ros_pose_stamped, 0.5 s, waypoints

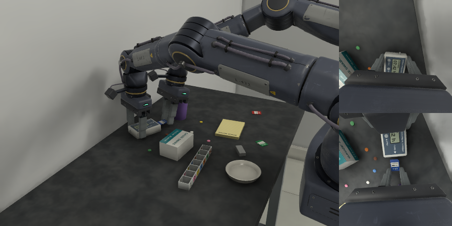R 648 20 21, 6 24 -97, 97 -25 0, 23. L 681 133 19, 1 4 -100, 97 -25 0, 60. Camera 1 771 527, 58 -69 -44, -77 -64 -2
right_pose: {position: {x: 0.6481, y: 0.0204, z: 0.0215}, orientation: {x: -0.784, y: -0.607, z: -0.100, w: 0.078}}
right_gripper: {position: 0.0232}
left_pose: {position: {x: 0.6806, y: 0.1328, z: 0.0185}, orientation: {x: -0.789, y: -0.614, z: -0.016, w: 0.010}}
left_gripper: {position: 0.0596}

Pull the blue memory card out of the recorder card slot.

right_pose: {position: {x: 0.6322, y: 0.0230, z: 0.0519}, orientation: {x: -0.785, y: -0.607, z: -0.101, w: 0.077}}
right_gripper: {position: 0.0000}
left_pose: {position: {x: 0.6807, y: 0.1330, z: 0.0189}, orientation: {x: -0.789, y: -0.614, z: -0.018, w: 0.010}}
left_gripper: {position: 0.0810}
